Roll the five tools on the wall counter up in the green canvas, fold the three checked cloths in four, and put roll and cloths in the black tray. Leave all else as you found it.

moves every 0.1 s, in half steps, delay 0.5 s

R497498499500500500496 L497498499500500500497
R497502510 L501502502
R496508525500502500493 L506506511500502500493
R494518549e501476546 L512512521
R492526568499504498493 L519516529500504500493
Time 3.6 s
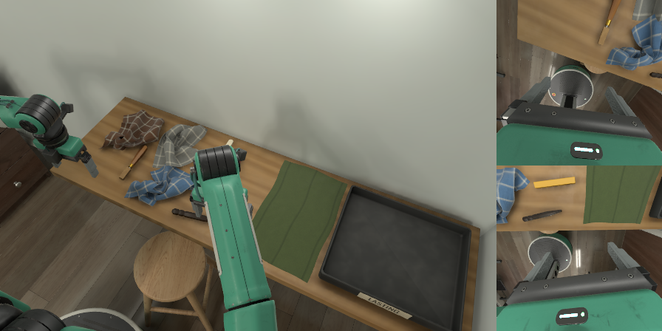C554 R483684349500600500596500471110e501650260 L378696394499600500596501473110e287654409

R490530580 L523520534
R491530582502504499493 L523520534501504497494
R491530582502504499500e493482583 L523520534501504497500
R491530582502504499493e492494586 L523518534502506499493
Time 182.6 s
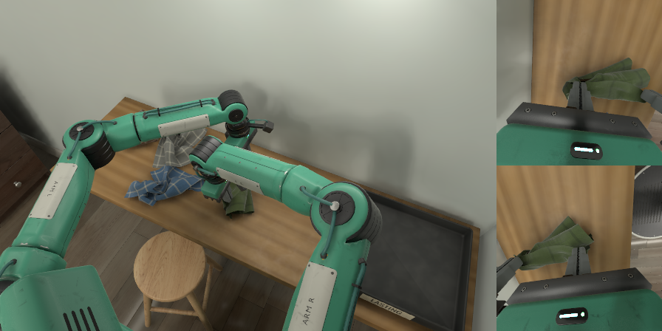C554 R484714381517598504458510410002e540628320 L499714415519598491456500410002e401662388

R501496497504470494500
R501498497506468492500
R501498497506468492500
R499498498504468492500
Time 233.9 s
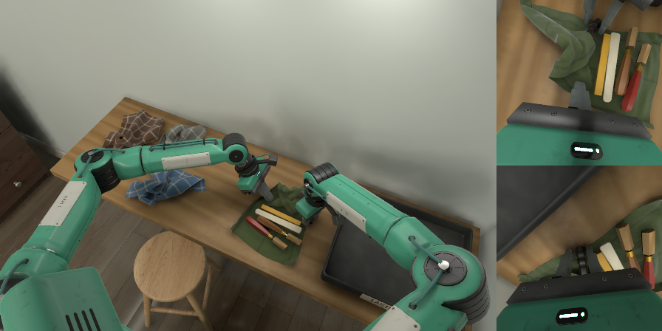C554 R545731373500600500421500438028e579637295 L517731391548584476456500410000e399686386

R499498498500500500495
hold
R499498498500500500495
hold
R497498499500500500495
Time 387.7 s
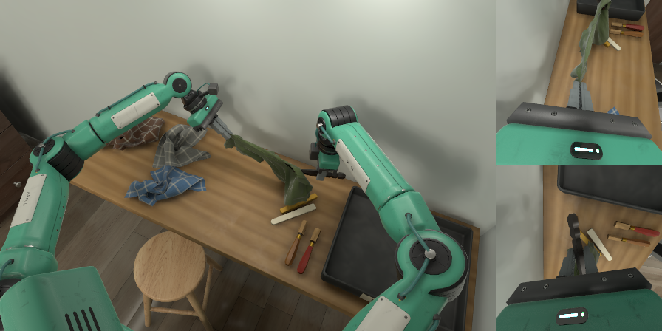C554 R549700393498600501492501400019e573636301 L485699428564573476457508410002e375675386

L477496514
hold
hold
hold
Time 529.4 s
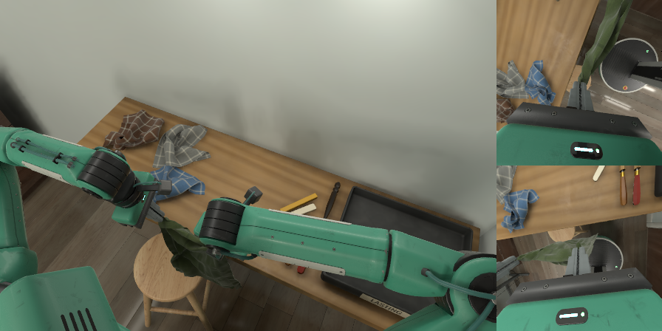C554 R485682331494596526589517457002e576616286 L447683349524596511477517404002e351651378

hold
hold
hold
hold
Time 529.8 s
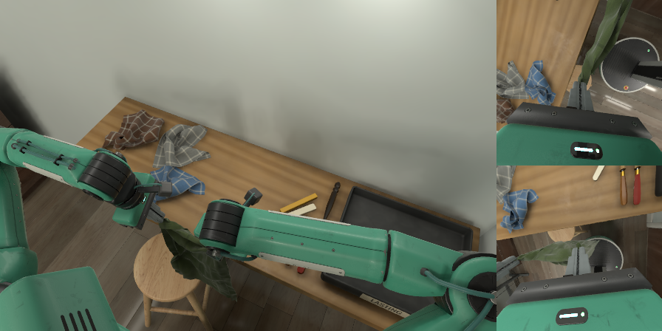C554 R485682331494596526589517457002e576616286 L447683349524596511477517404002e351651378

hold
hold
hold
hold
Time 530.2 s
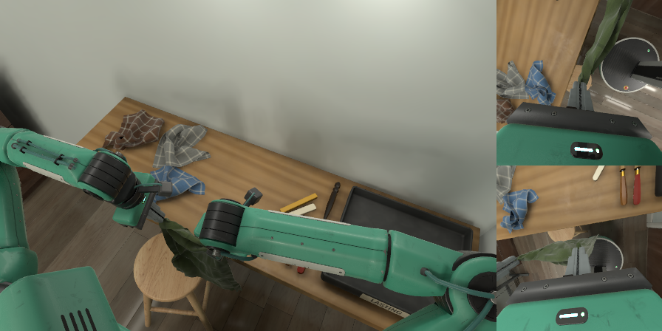C554 R485682331494596526589517457002e576616286 L447683349524596511477517404002e351651378

R502518499 L500518500
R506540504 L503540503
R510564509 L506562511
R512576515 L509574518
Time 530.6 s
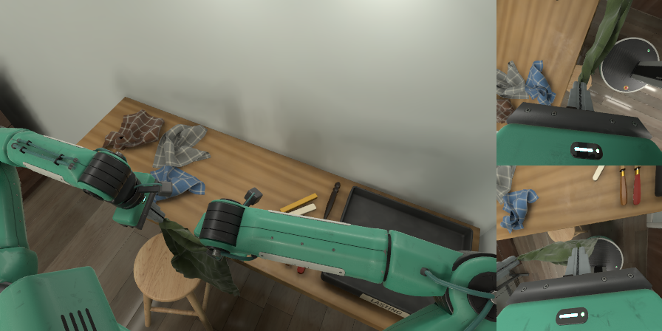C554 R485682331494596526589517457002e576616286 L447683349524596511477517404002e351651378

R513580519e504542522 L512578521
R514574523 L512574523
R515564524 L513564525
R516562526 L514558527e496530499
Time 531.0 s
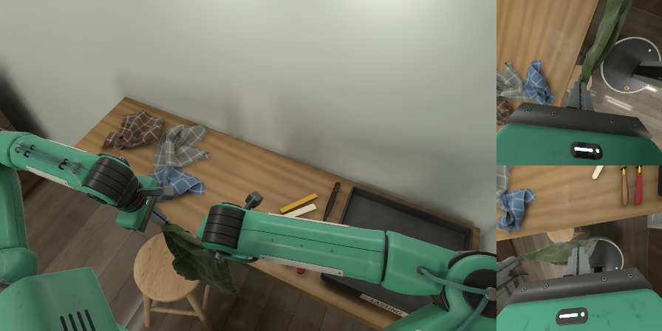C554 R486687332494596526589517457002e576619288 L448688350524596511477517404002e350653378

R519556529 L518554532e498526501
R521552535 L519552536e507524502
R523550541 L523548541
R523548543499500498500 L524544545
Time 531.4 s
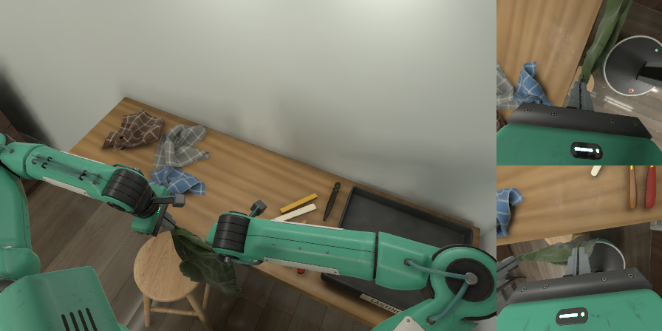C554 R489704337493596526589518457002e578627292 L450705355524596511477517404002e350663378

R525538546 L525536546
R525530548 L525528548501500497500
R528518550502500499500e498514507 L524518551
R526508550504500499500 L526510550504500499500
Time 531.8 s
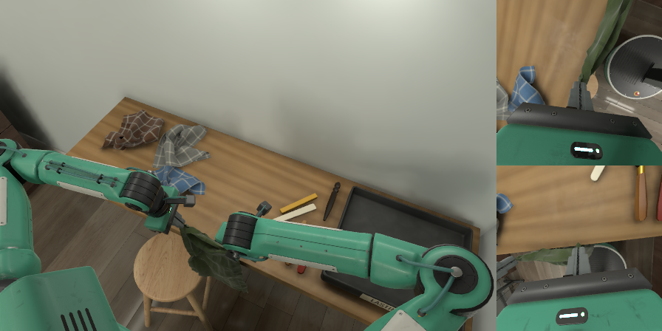C554 R493716344493596526589518457002e579636295 L453717363524596511477517404002e350668378

R527504552 L527504552
R529504553503502497500 L527502554504500501500
R531502557505502496500 L529500560506498500500
R531500559505500496500 L531500559506498498500
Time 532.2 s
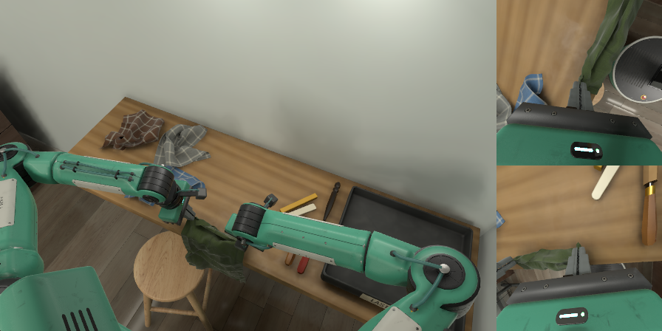C554 R498724355494597525589517457002e579642297 L459725373525596511477517404002e353673379

R531500559503500497500 L532498561506498498500e527494512
R532500561503502497500 L532498561506500498500e534496511
R532500561505502496500 L531498563506500500500e536502511
R531498559505500496500 L530500562506500500500e537504510
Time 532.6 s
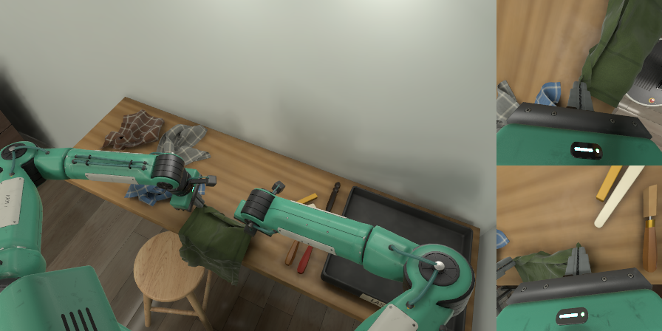C554 R504725368496596528589516457002e578644299 L465726387525596514477520405002e359674381

R529500560505500496500 L529500560506498498500e537498510
R529500560 L531498557506498498500e535500509
R530500555503502497500 L528498556
R529500553505500496500 L528500556506500500500
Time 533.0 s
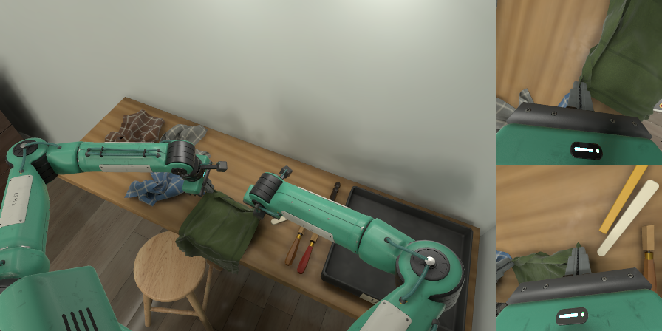C554 R511726381498595530589515457002e576646302 L472726400525595517477523405002e365673384

R526502550505500496500 L526502550506500500500
R526500550505500496500 L525502548506498500500
R525500548504502494500 L524500549506498500500
R525502546 L523502547506500500500
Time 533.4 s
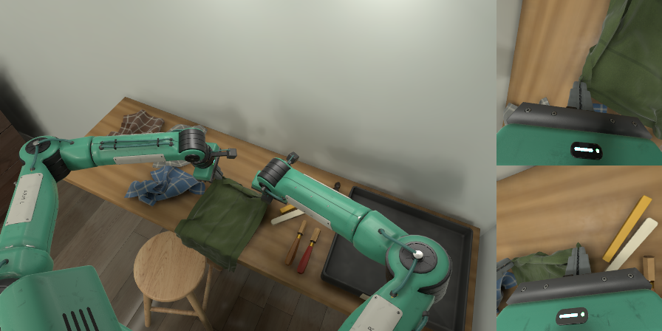C554 R516726393500595532589515457002e573648305 L477727412526595520478526406002e370673385

R522504545503500497500 L522502543506500498500
R524504545505500496500e474512522 L523504543506498498500
R523504543505500496500 L522502543506498500500
R523502541504502494500 L521502541506500500500
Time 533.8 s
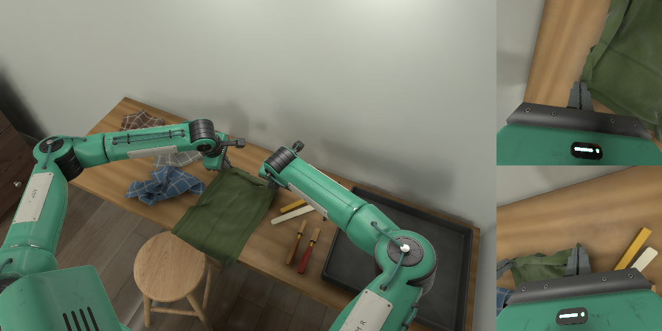C554 R522727404503594535589513457002e570651308 L483728423525594523479529407002e377674386

R520504538 L519502536506500500500e532498501
R516504533503500497500 L516504528506500498500
R512502523503500497500 L512500521
R509498514 L508498512504500499500
